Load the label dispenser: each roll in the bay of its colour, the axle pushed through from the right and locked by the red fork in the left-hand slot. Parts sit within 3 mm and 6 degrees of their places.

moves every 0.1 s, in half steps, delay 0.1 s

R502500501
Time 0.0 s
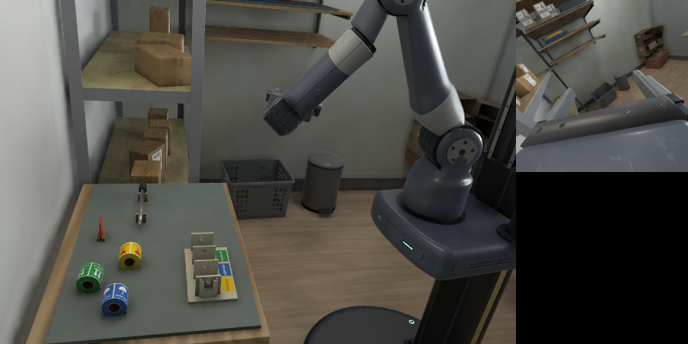C525 R533575528523507597596514476110e568501473

B504497500
B516490500
B529482500
B538476500
B539475500
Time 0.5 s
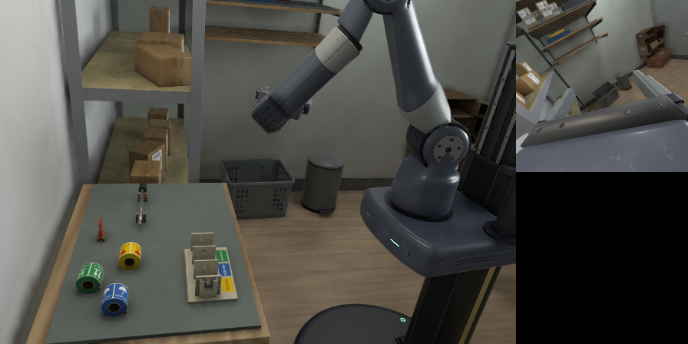C525 R523575531523507597596514476110e561501475

B534478500
R503498500 B522485500
hold
hold
hold
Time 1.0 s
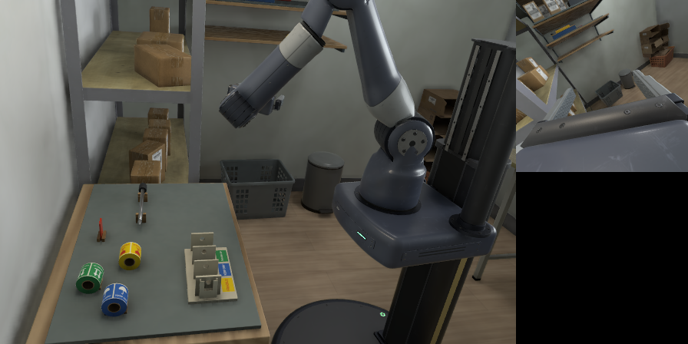C525 R508575535523507597596513476110e544501479

hold
hold
hold
hold
R493504492494498501460
R486512482487496500460
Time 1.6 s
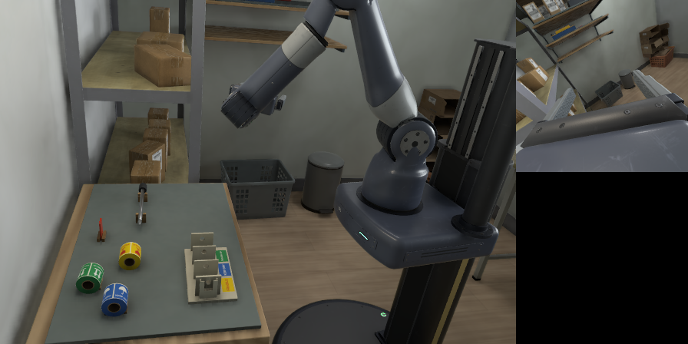C525 R509575534523507597596513476110e544501479

R476520469479492501460
R466526459472488504500
R462530451466486504460
R461530449465486503460
R459530448465486503500
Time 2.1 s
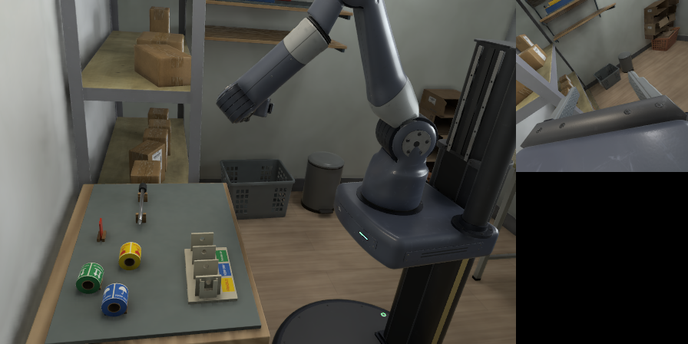C525 R501581525514528595598511482089e547499475

R459532448465486503500
R460532447465488503500
R459532445462488503500
R459530445462486503500
R460528447465486503500
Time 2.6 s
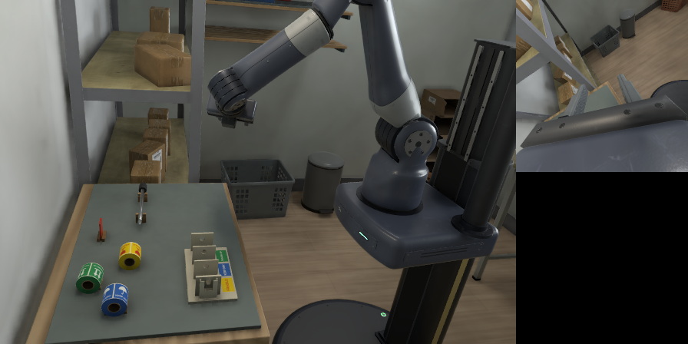C525 R490589510502558581599509491058e550498473

R462530445465486503500
R461530442465486503500
R461528442465486503500
R458528443465486503500
R460528444465486503500
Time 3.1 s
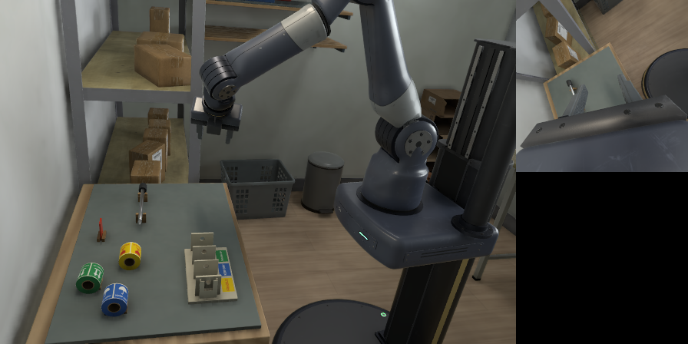C525 R479597494491581557599510502058e550498473

R460528441462486503500
R461526442464488505500
R462526441465486503500
R462524441465486503500
R462522441464486505500
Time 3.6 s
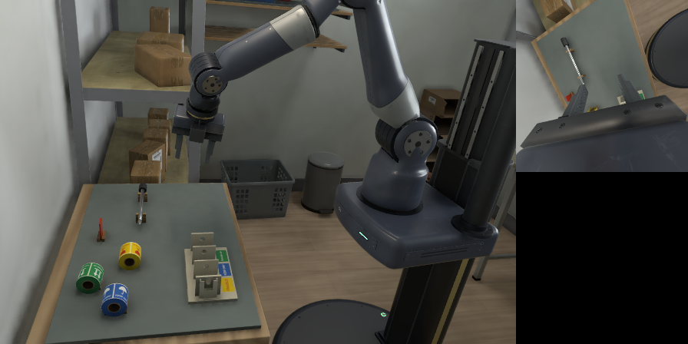C525 R467605478483595526598515511058e546500473

R462524441462486503500
R461524442463486502500
R461526439465486503500
R461530437465486503500
R462540435465488503500
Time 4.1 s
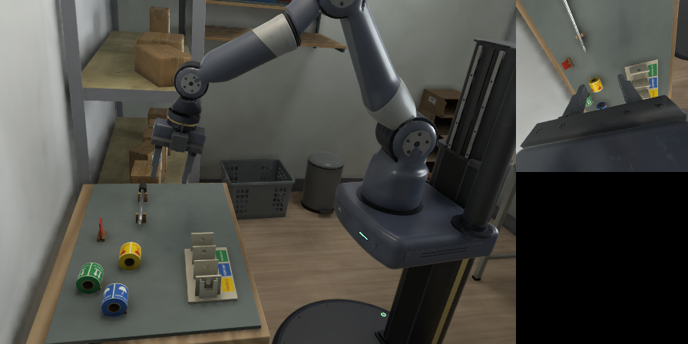C525 R456612461479597491596522518058e538506474

R461550437468490503500
R470554451479492501500
R482548468489496501500
R493532482
R499516494
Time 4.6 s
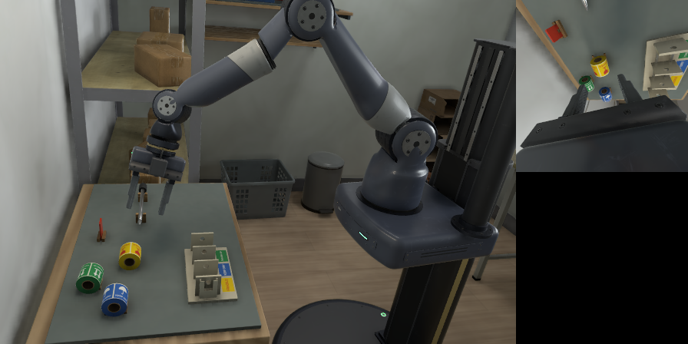C525 R447624446479592467594528520058e526517473

R501504498
hold
hold
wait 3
R503498502
hold
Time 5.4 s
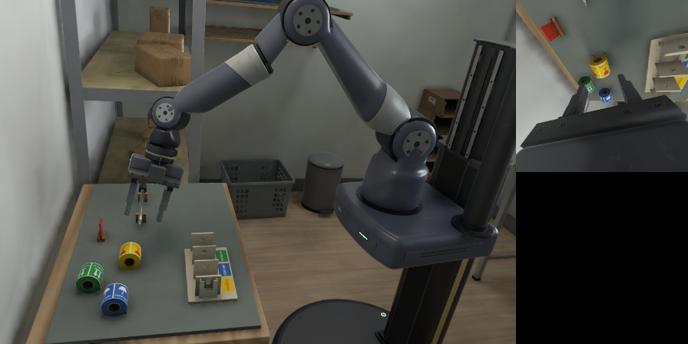C525 R447627445479592466594529520058e524519473

R503496502
hold
hold
R498512496
R493528489
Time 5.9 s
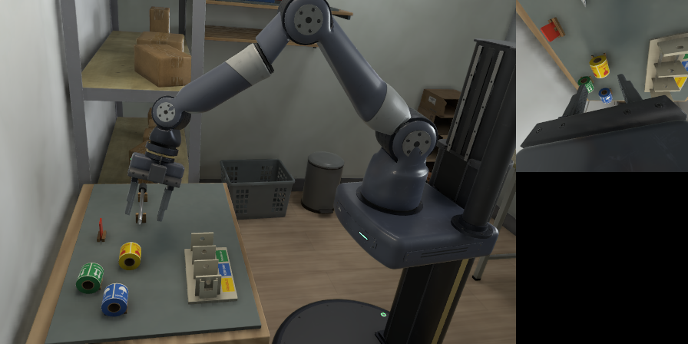C525 R447627446479592466594529520058e525519473

R486552482499498502500
R481566475
R481570475
R484562478500500503500
R489546484
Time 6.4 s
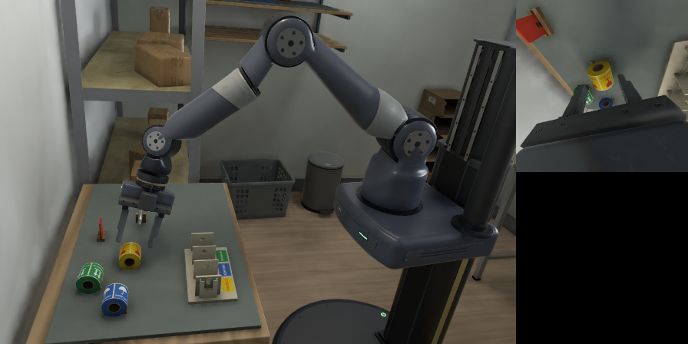C525 R443643440479592466593529521058e517529470

R494532488
R496516495500500500500
R500508497
hold
R500500500
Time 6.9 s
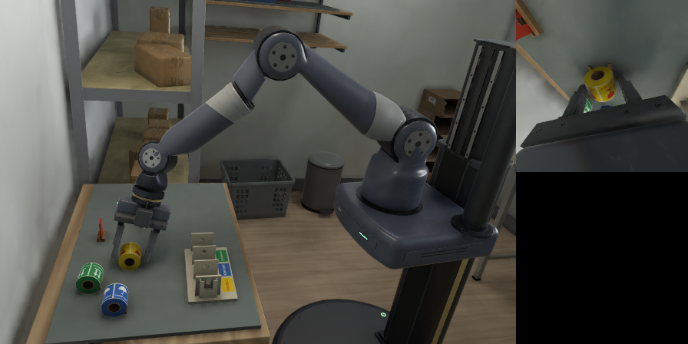C525 R441649437479592466593529521058e514536467

hold
hold
R502498501500500500483
hold
hold
hold
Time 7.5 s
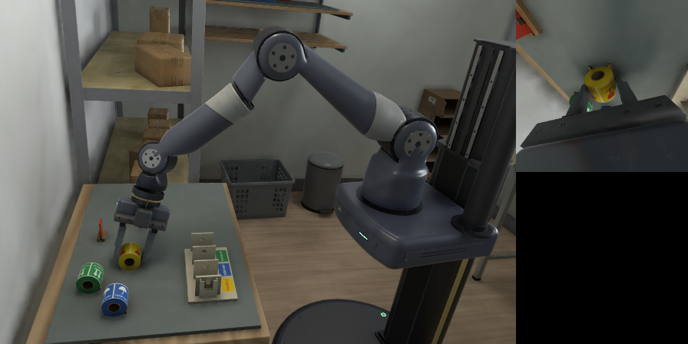C525 R441649437479592466593529521045e514536467

R502496501
R502484501500500500497
R503466500
R510444497
R521428493
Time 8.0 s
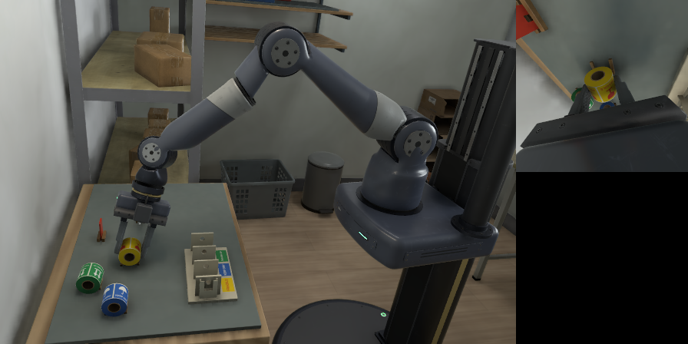C525 R441645437479592466593529521044e515534467

R541434486
R562450479
R579472470
R590486466
R594494467500500500500
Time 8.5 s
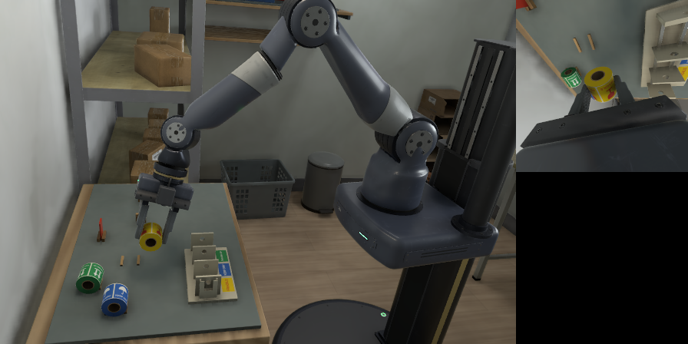C525 R456632431478592466593530521044e526519466

R594494467
R593496468
R588500472
R567508481
R547512491500502500500
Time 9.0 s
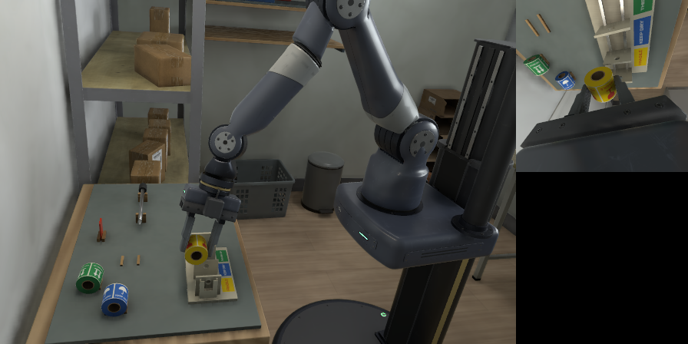C525 R481632423478592466593530520044e538508460

R525510497
R513508500
hold
hold
hold
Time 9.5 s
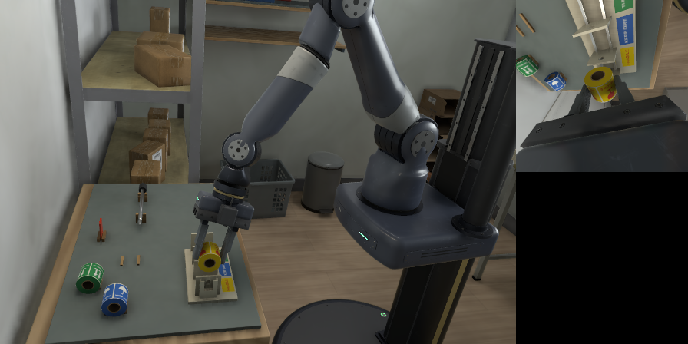C525 R485634422478592467593530520044e539508458

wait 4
R499510502498498499500
R498524499
R498538499
R500544500
R500540503
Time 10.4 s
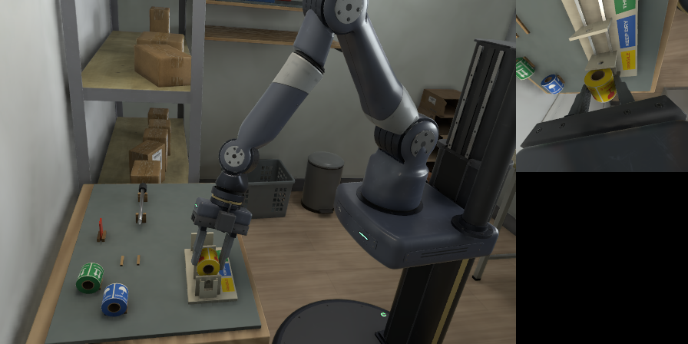C525 R485639421479592466593529520044e536511457

R502528501
R502516501499500502500
R502508501
hold
hold
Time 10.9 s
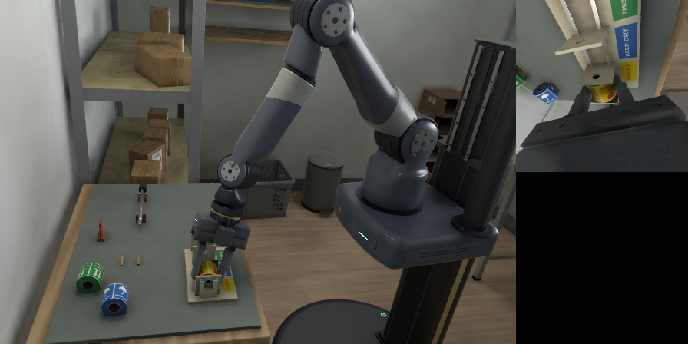C525 R485647422478591465593530520044e531516456

R500500500500500500515
hold
hold
R502498501
R503496502
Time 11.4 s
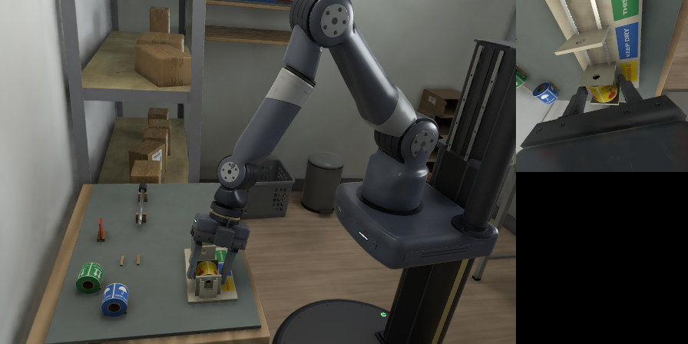C525 R485647421478591466593530520059e531516455

R505482506
R507466513
R510446520
R508436522
R489446511
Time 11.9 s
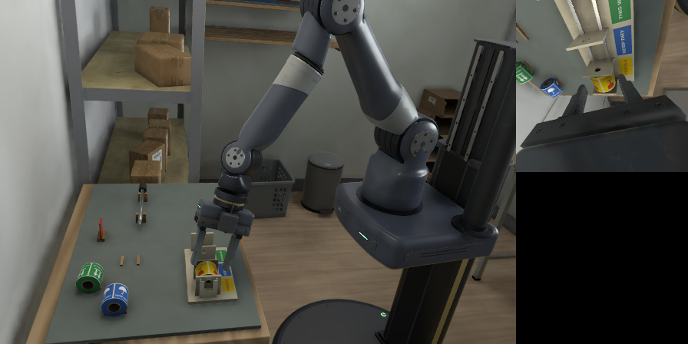C525 R486638425478591465593530520059e536511458

R465464496
R434482477
R413494465
R405498459
R403498458
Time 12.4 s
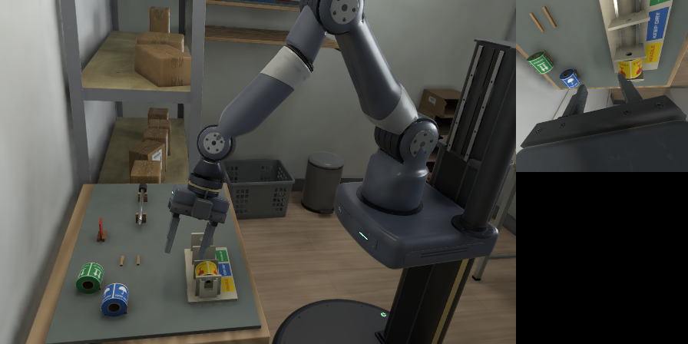C525 R471631420479591466593529520059e535511459

R403502458
R410506463
R430514469500502503500
R456520476
R479518484
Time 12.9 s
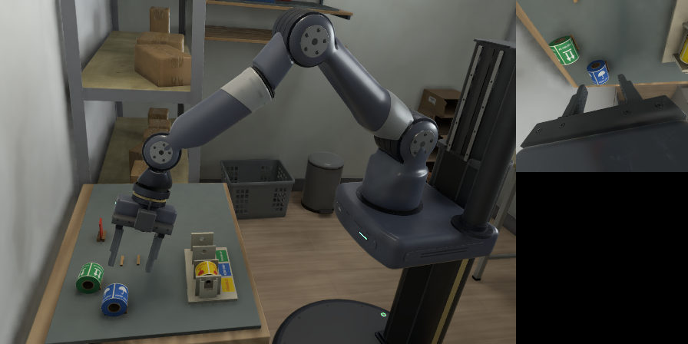C525 R448634410478592466593530520059e524526454

R493510492
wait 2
R502498501
hold
R500502500
R497512498
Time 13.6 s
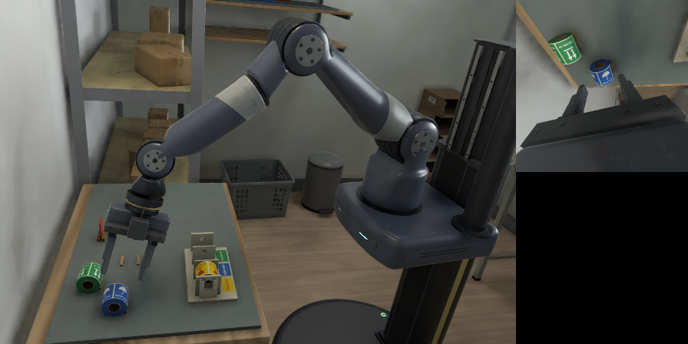C525 R446636408478591466593530520059e522530452

R496524492
R493540487498500499500
R491550483
R491544485500500500500
R493528489
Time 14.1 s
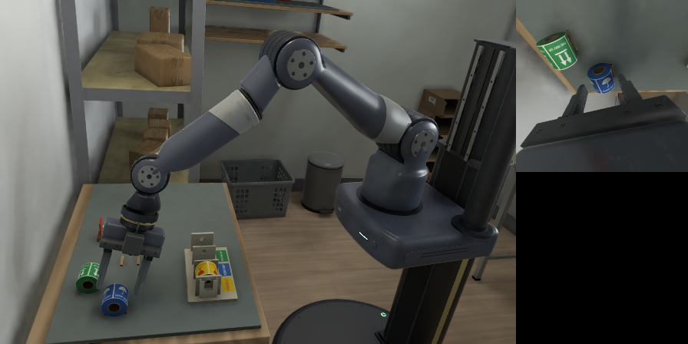C525 R444645405478591466594529520059e518537450

R496514495
R498508499
R500504500
hold
hold
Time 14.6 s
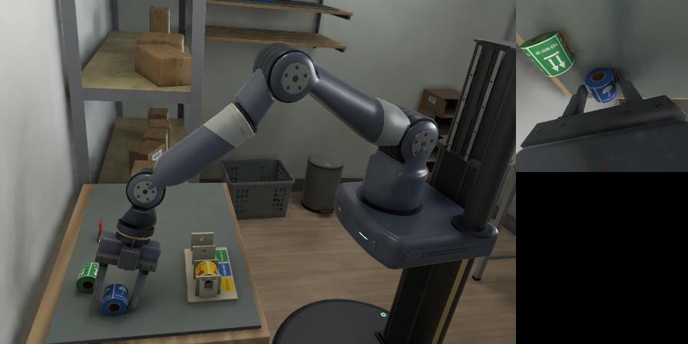C525 R443650403478591466593530520059e516542448

R502498501500500500482
hold
hold
hold
R502494501
R502482501
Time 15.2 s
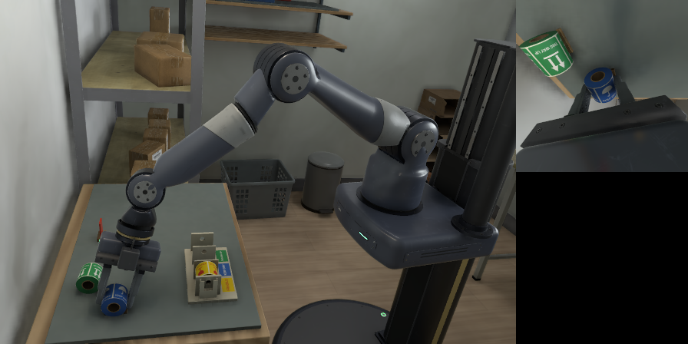C525 R443650403478591466593530520044e516542448

R503464502
R508442509
R518426516
R537434531
R556452546
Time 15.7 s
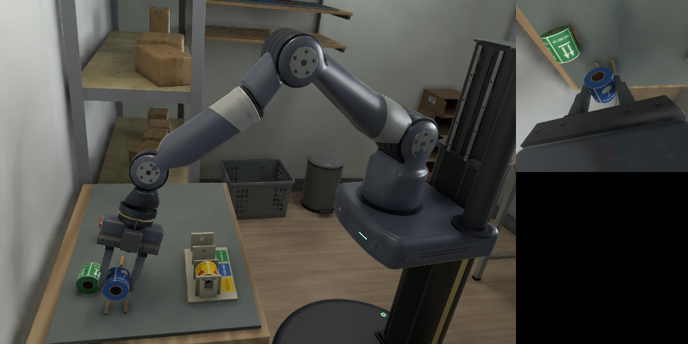C525 R445638404478591466593530520044e520533450

R570474557
R578488563
R580494567
R581494568
R581498565
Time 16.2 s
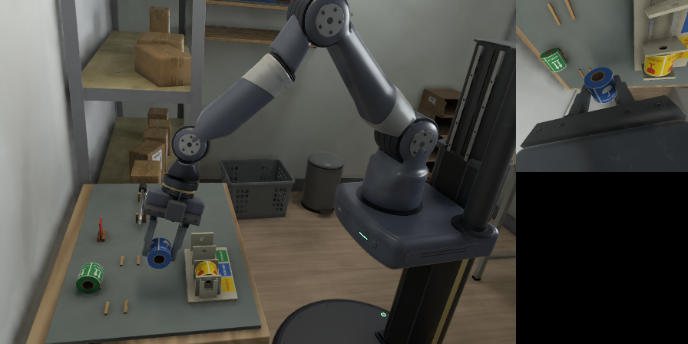C525 R463631420478591466593530520044e531515459

R576500559
R561508545
R545512530
R526512515
R511508506
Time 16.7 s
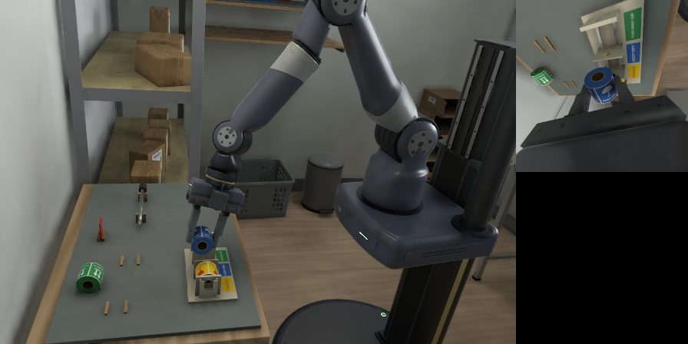C525 R481633434478591466593530520044e538507465

R503504502
hold
hold
R502512501
R503526500
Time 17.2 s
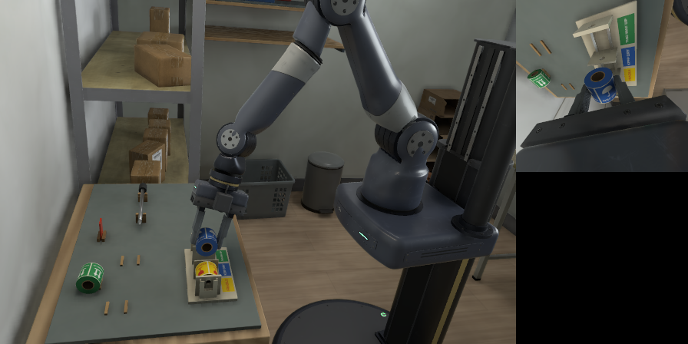C525 R482634434478592466593530520044e537508466

R501538498
R500546500
R500540503
R500530503
R502518501
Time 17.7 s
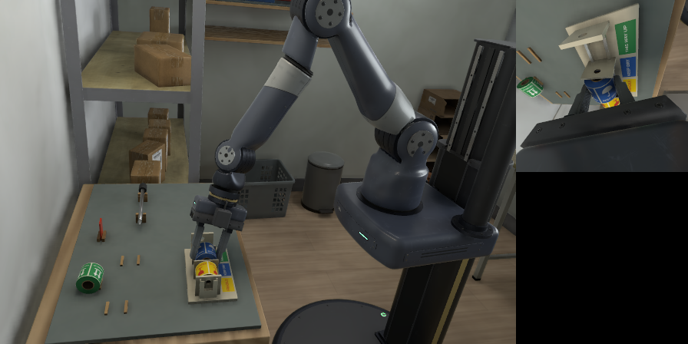C525 R482645434478592466593529520044e530514464

R503510500
hold
hold
R502500501500500500514
hold
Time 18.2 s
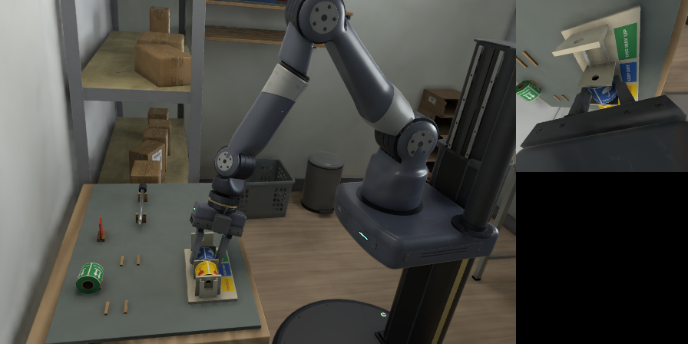C525 R482647434478591466593530520044e529516463

hold
hold
R502496501
R505482506
R507466513
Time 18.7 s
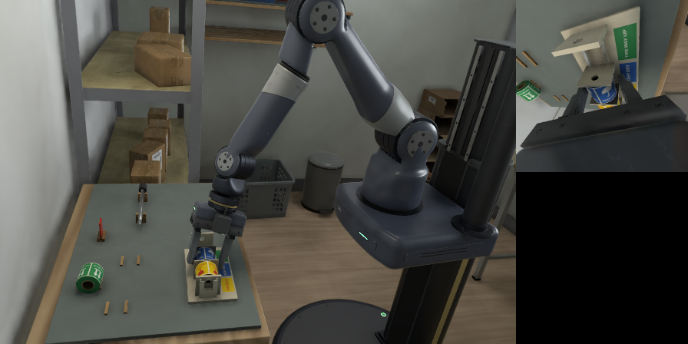C525 R483647434478592466593530520058e529516463

R510446520
R507434521
R487444513
R459464501
R430482486500502500500
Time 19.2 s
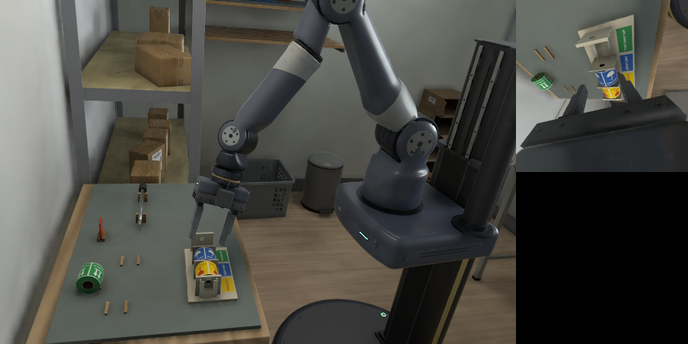C525 R481633438478591466593530520058e537507468

R408494475500504500500
R399498470
R396498470500504500500
R396496470
R395496469499504502500
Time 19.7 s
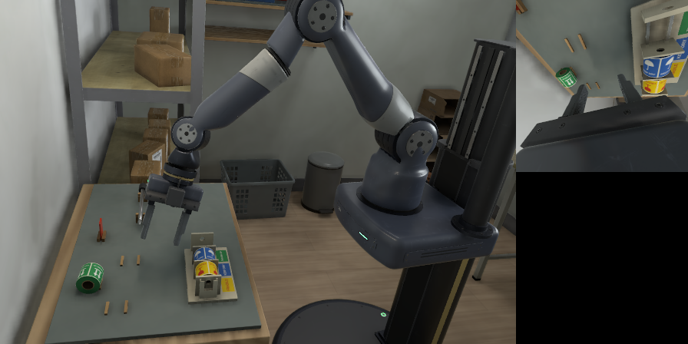C525 R456632431478592467594529517058e529516465

R399500470
R405504472499502502500
R426512475
R450520479500502503500
R475516486
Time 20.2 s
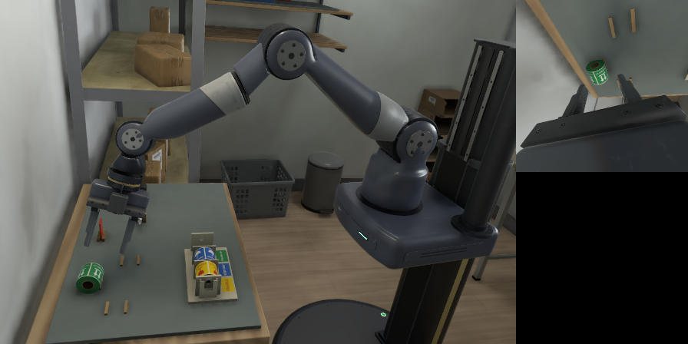C525 R432634423477592467594529515058e516534461

R492510494
R498502499
hold
hold
hold
R500512497
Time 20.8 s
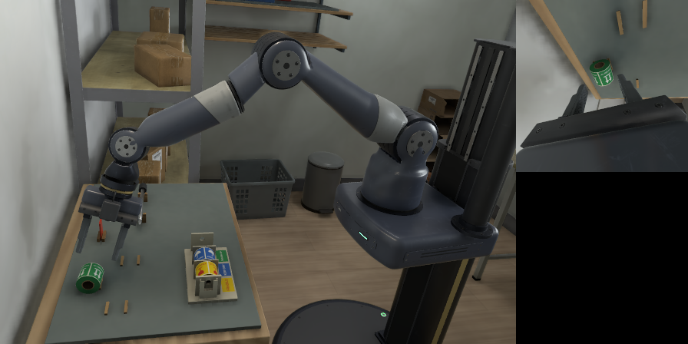C525 R430636422476591468594530515058e514538460

R495528491
R491542485
R488548483
R491542485
R495528491
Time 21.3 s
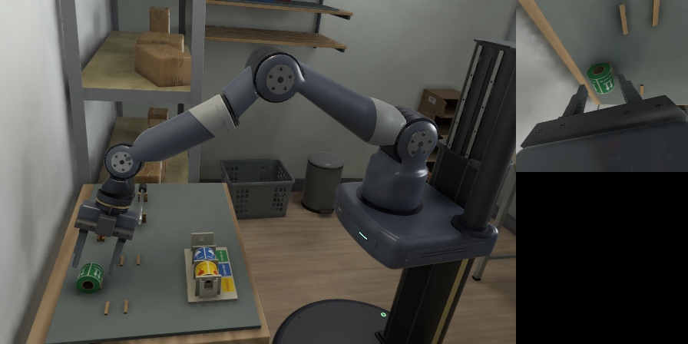C525 R428645419476592468594530515058e511546457

R496516495
R498510496
hold
hold
hold
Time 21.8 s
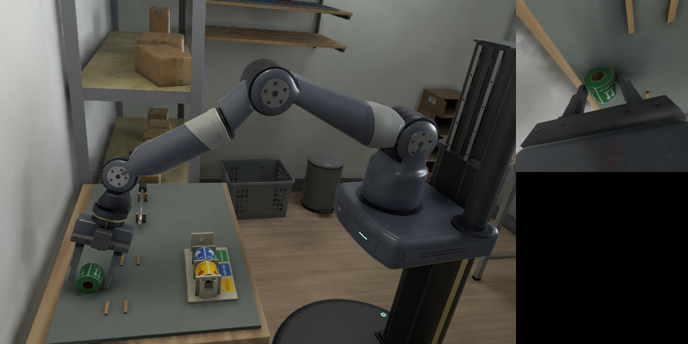C525 R427650417476591468594530515058e510551456

R502498501498500499483
hold
R500498503500500500500
hold
hold
hold
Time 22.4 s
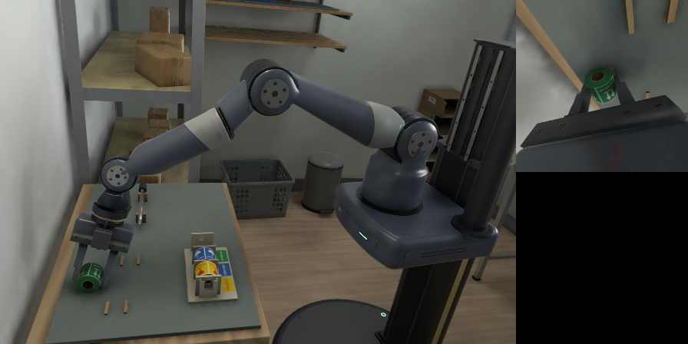C525 R426650417476591467594530515044e510551456

R502490501500500500497
R502474501
R506452502
R515432507
R532430517
R552442530500498500500
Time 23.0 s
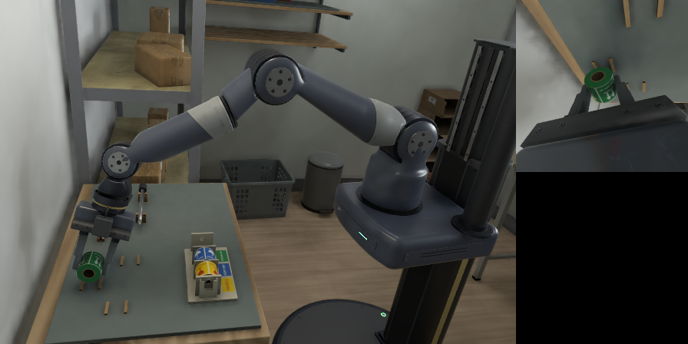C525 R428640418476591467594530515044e512544457

R569462541
R583482549500498500500
R591492553500496500500
R592494551
R592496551501498498500
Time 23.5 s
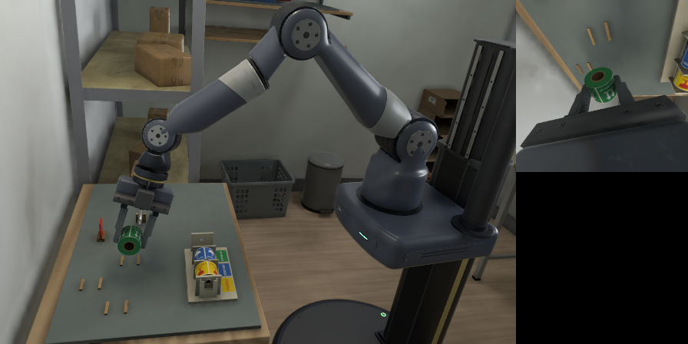C525 R447632429476591467594530517044e523522464

R594496552501496498500
R590496550
R587498547500498500500
R577504542
R558512530498498499500
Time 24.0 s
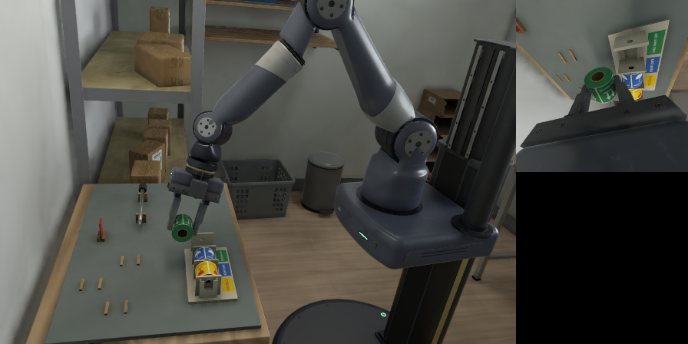C525 R471631442477591467593530519044e534509471

R538514517
R519512507
R508506503501500498500
hold
hold
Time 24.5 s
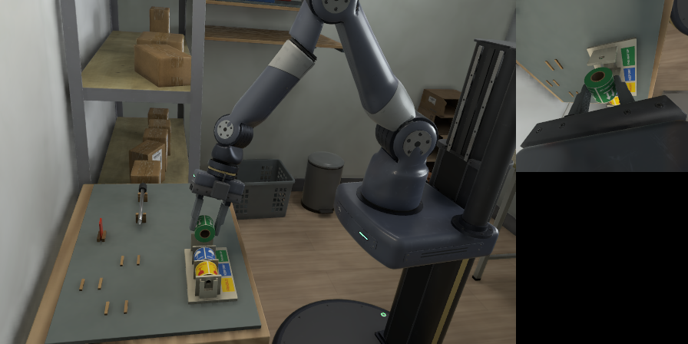C525 R480634447478591466593530520044e536508473

R501510498
R501526498
R500540500
R500546500
R500540500
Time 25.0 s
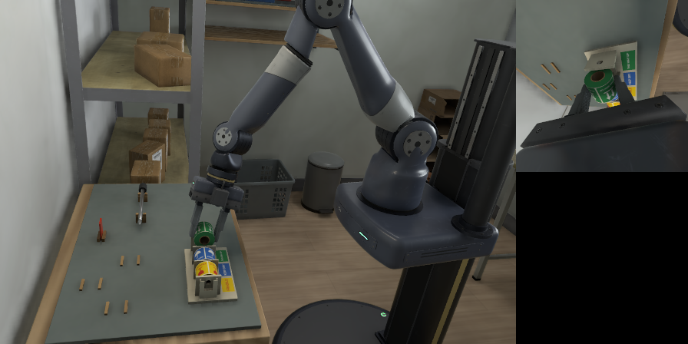C525 R480640447478592466594529520044e532511472

R502530501
R502518501
R502508501
hold
R502500501
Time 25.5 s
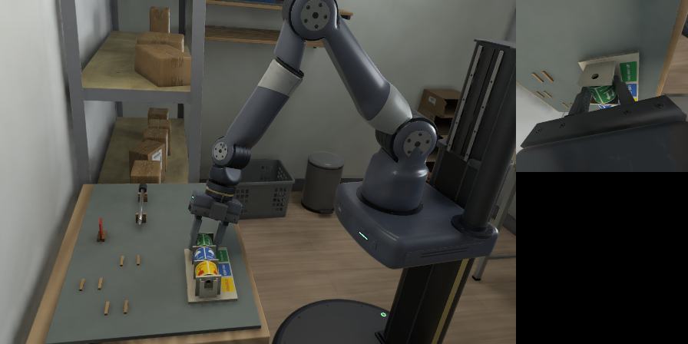C525 R480647446478592466594529520044e527516471

hold
hold
R500500500500500500515
hold
hold
hold
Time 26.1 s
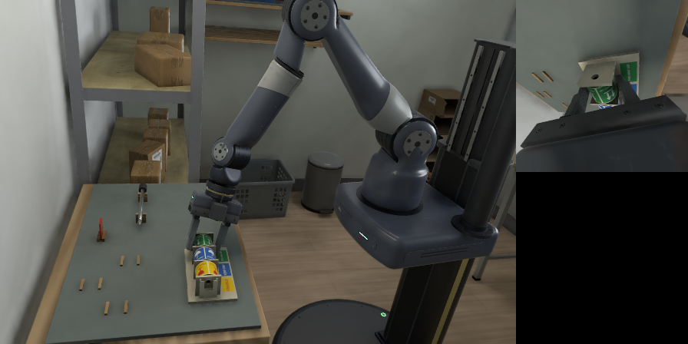C525 R480647446478592466594529520058e527516471

R502498501
hold
R504490505
R505478509
R511458516
R513440525
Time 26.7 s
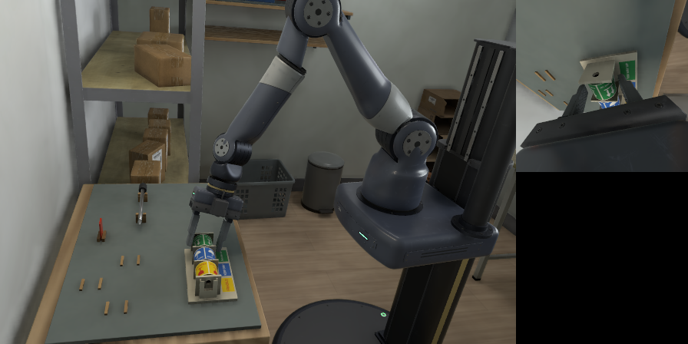C525 R480644448478592466594529520059e528515472

R505438536504500501478
R488456549509502502500
R465476561512504504500
R447492575516506505500
R438500581519506505500
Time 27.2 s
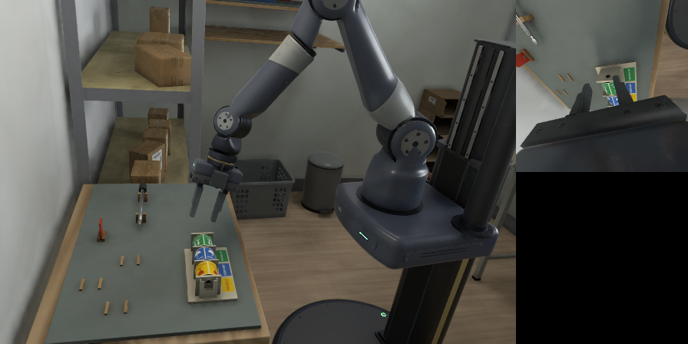C525 R476633461475593473593530520037e537506478

R434504583522506504500
R431504586524508506500
R432504584522508507500
R435502584521506506500
R435502584521506506500
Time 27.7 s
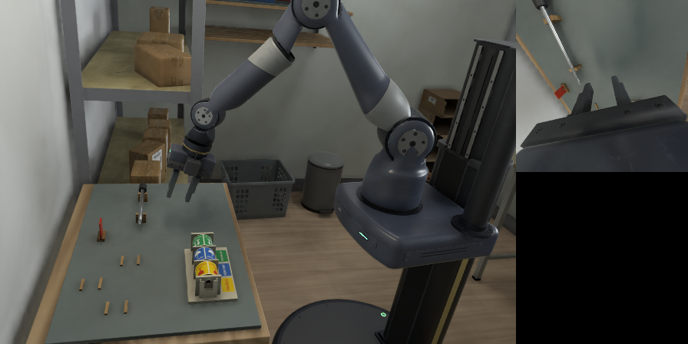C525 R458634484470595494593531520037e531512484

R434502585522506507500
R432502584522508507500
R434502583521508506500
R436506579521506506500
R446512567516504505500
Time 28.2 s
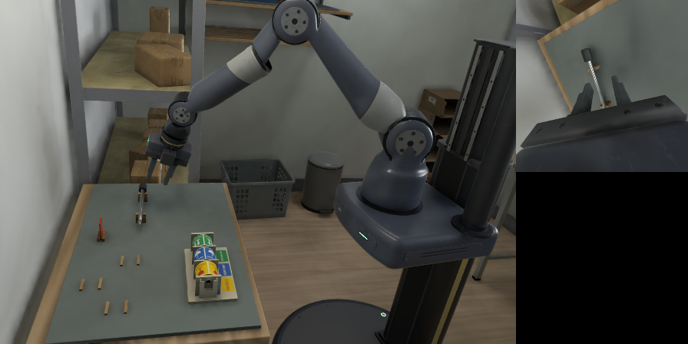C525 R439634507466593515593531520037e523521490

R460520545510504503500
R476522524506502502500
R490516510
R498506503
hold
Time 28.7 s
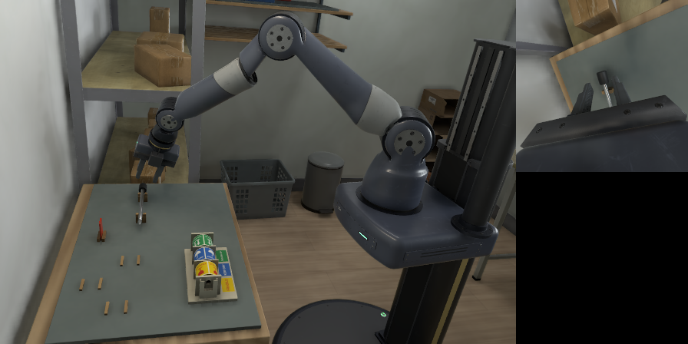C525 R431639516465591522593531520037e517531493

hold
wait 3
R502498497
hold
hold
hold
